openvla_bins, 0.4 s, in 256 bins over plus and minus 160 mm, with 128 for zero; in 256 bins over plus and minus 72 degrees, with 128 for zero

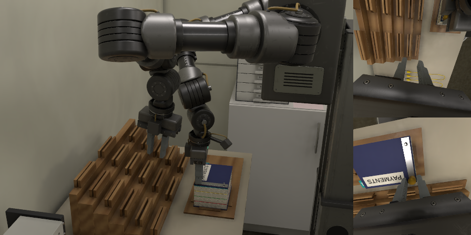R 71 189 1428, 0 92 38, -14 38 -92, 25. L -56 94 1268, -11 87 48, 92 27 -28, 28. Base. Camera 830, 0 -92 -38

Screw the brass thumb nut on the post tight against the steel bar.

128 128 128 128 139 133 0 128 128 128 128 128 128 64 128 128 128
